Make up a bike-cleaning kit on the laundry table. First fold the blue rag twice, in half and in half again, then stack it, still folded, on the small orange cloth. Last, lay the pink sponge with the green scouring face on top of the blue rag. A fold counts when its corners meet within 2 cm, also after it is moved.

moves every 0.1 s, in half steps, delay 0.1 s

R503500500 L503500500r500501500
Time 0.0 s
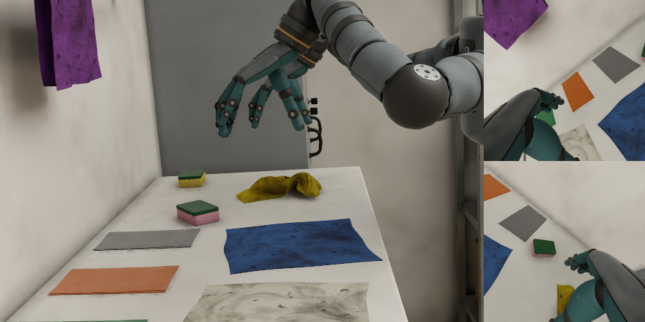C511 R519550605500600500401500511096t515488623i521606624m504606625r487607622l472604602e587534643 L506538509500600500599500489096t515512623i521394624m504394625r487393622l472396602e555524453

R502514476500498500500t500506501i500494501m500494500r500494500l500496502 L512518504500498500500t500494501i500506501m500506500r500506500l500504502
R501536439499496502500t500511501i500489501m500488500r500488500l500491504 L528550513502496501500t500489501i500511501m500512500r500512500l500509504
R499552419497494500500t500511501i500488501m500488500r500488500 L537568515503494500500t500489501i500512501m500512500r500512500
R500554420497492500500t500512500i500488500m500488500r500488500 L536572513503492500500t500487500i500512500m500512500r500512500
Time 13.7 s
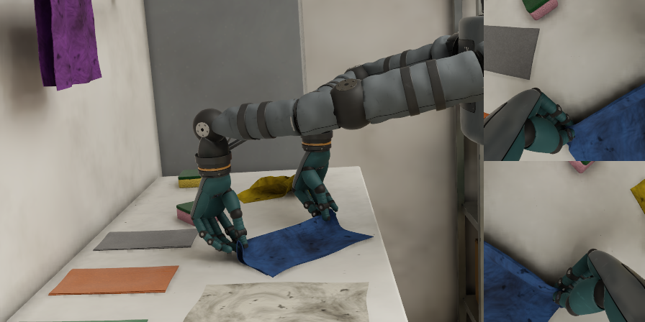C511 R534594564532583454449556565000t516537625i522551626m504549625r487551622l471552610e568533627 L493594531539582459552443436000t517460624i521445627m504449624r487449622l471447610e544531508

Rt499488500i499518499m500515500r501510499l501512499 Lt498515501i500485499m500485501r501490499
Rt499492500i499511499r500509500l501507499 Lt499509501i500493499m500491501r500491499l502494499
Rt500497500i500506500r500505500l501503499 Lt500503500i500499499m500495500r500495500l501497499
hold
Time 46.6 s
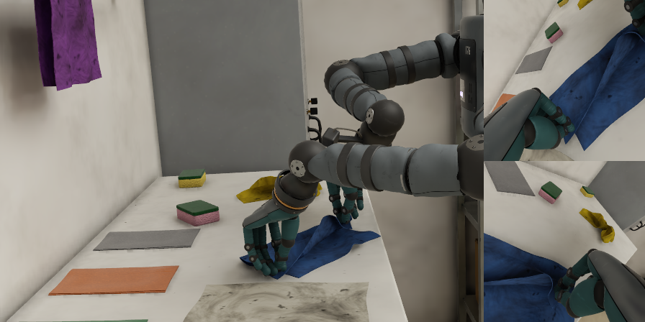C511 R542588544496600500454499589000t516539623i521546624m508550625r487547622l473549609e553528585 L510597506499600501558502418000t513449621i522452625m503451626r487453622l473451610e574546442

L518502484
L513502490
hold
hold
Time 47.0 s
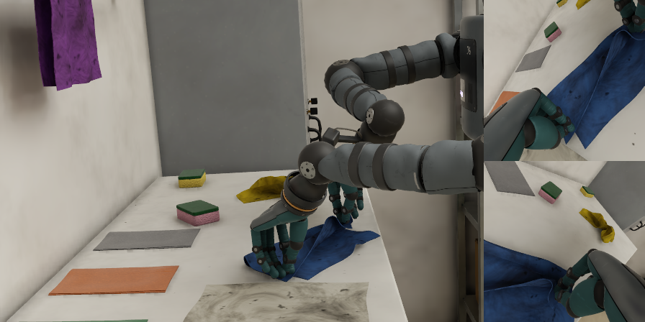C511 R542588544496600500454499589000t516539623i521546624m508550625r487547622l473549609e553528585 L512597503498600501558502418000t513449621i522452625m503451626r487453622l473451610e576544440

hold
hold
hold
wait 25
R503500503496498502500 L502488501t507470480i496522488m502512493r500499500l499499500
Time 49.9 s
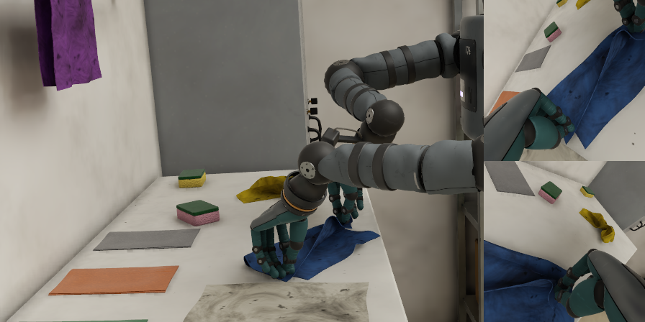C511 R542588544496600500454499589000t516539623i521546624m508550625r487547622l473549609e553528585 L512597503498600501558502418000t513449621i522452625m503451626r487453622l473451610e576544440

R503500503493498505500e498488509 L502476501t504489493i499506496m501499497r500491501l499494501
R503498503492500507500 L501478506t502520503i500483502m499481500r498474502l498480501
R503498503493500505500e499484502 L499490507500498500500t501533503i501474501m500476501r499475500l500472500
R503498503495500503500 L495496509501498498500t501532504i500478501m499476501r501483499l501478499
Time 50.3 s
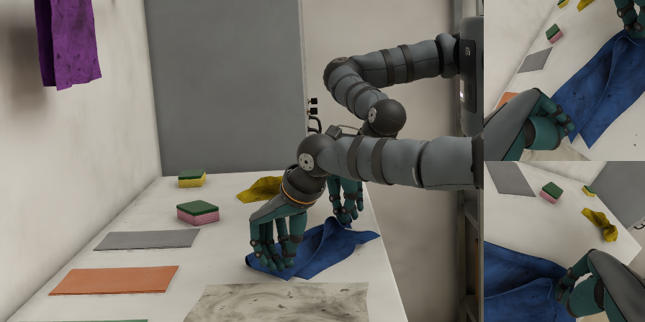C511 R542588544493600495454501589000t516539623i521546624m508550625r487547622l473549609e552525587 L512594504499600501558501419000t514453621i523445626m503442625r486438624l471439611e576544440

R503500503496500502500 L494496511t500522501i498483499m501486499r502491498
R502500504496500502500 L493496512501498498500t500509500r501494499l501495499
R503500503495500503500 L493498512503498497500
R503500503 L493498512
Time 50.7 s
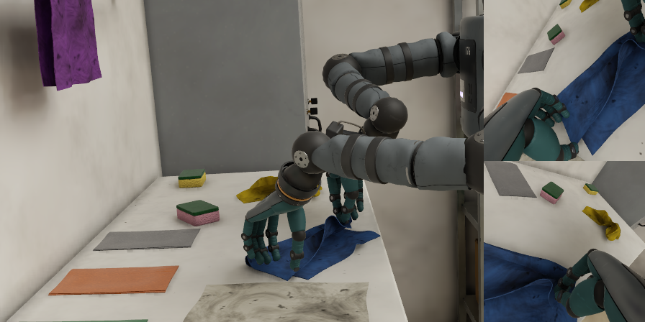C511 R542588544491599492454503589000t516539623i521546624m508550625r487547622l473549609e552525589 L510593506500600502559501419044t515483624i521423625m504423625r487424621l472421610e573545442

R503500503497500503500 L491498514501498498500
R503500503497500503500 L491498514501498498500
R503500503496500502500 L493498512501498498500
L494498511501498498500
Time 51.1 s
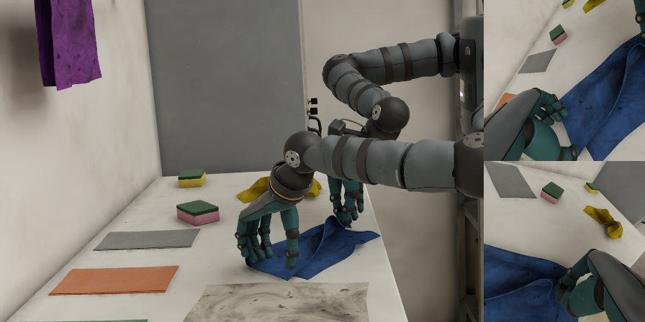C511 R542589544489599489454504588000t516540623i521546624m508550625r487547622l473549609e553525590 L508593508502600503560501420046t515484624i521423625m504423625r487422621l473420609e571546445

L497500507501498498500
L499500507
L501502506
L502514501
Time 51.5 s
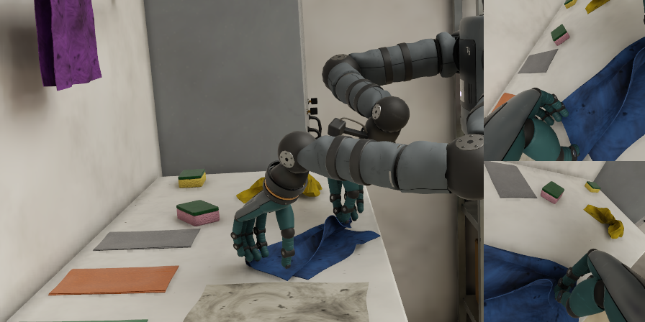C511 R542589544489599488454505588000t516540623i521546624m508550625r487547622l473549609e553525590 L507593510503600504561501421046t515484624i521423625m504423625r487422621l473420609e570546446

L503524500
L503516503
L503504503
hold
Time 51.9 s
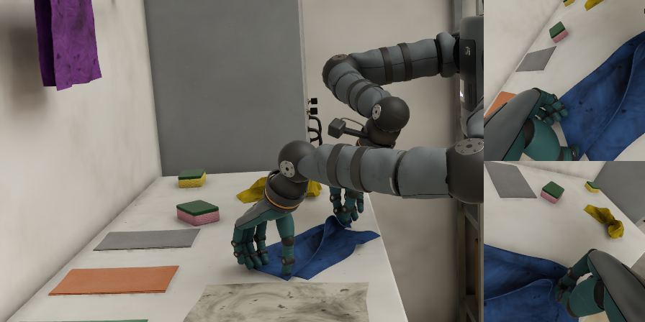C511 R542589544489599489454505588000t516540623i521546624m508550625r487547622l473549609e553525590 L507597510503600504561501421046t515484624i521423625m504423625r487422621l473420609e570548446

hold
Lt500501500i500499500m500498500r500498500l500498500
L502502501
L502504501l500499500
L503504503t500501500
L503506503
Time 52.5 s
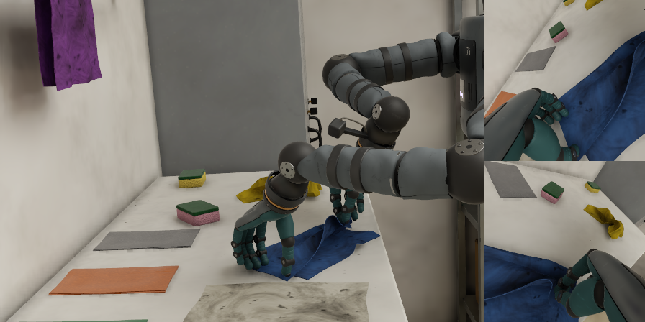C511 R542589544489599489454505588000t516540623i521546624m508550625r487547622l473549609e553525590 L507597510503600504561502421048t515485624i521422625m504422625r487420621l473419609e570548446

Lt500501500
L504508501i501499500
Lm500499501
hold
Lt500501501
hold
Lt500498500i500502500m500502500r500503500l500502500
Lt500495500i500505500m500505500r500505500l500504500
R502498501 L504508501
Li500505500m500505500r500505500l500504500
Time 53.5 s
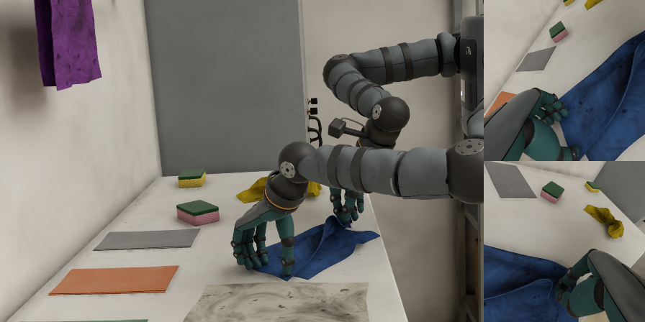C511 R542589544489599489454505588000t516540623i521546624m508550625r487547622l473549609e553525590 L507597510503600504561501421046t515484624i521423625m504423625r487423621l473421609e570548446

Lt500495500i500504500m500505500r500505500l500504500
Li500504500m500505500r500505500l500504500
Lt500495500i500504500m500505500r500505500l500504500
Lt500495500i500504500m500505500r500505500l500504500
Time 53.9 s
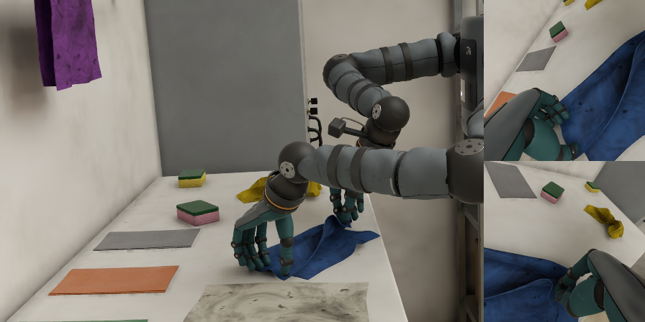C511 R542588544489599489454505588000t516540623i521546624m508550625r487547622l473549609e553525590 L507597510503600504561501421035t515480625i521429625m504430625r487430621l472426609e570548446

Lt500495500i500504500m500505500r500505500l500505500
Lt500494500i500505500m500505500r500505500l500505500
Lt501494500i500505500m500505500r500505500l500505500
Lt501494500i500505500m500505500r500505500l500505500
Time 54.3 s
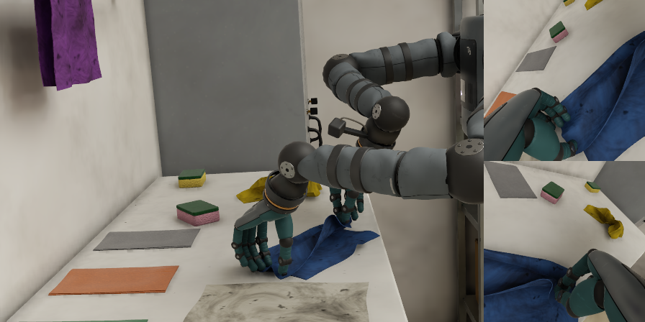C511 R542588544489599489454505588000t516540623i521546624m508550625r487547622l473549609e553525590 L507597510503600504561502421026t514476625i521433625m504436625r487436621l472432609e570548446

Lt501494500i500505500m500505500r500505500l500505500
Lt500494500i500506500m500505500r500505500l500506500
Lt500494500i500506500m500505500r500505500l500506500
Lt500494500i500506500m500505500r500505500l500506500
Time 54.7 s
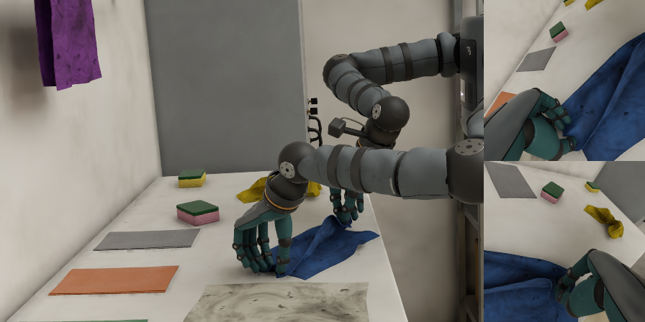C511 R542588544489599489454505588000t516540623i521546624m508550625r487547622l473549609e553525590 L506597510503600504561502421014t515470625i521439626m504442625r487442621l472438609e570548446

Lt500494500i500506500m500505500r500505500l500506500
Lt500494500i500506500m500505500r500505500l500506500
Lt500494500i500507500m500505500r500505500l501506500
Lt500494499i500507499m500505500r500505500l501506500
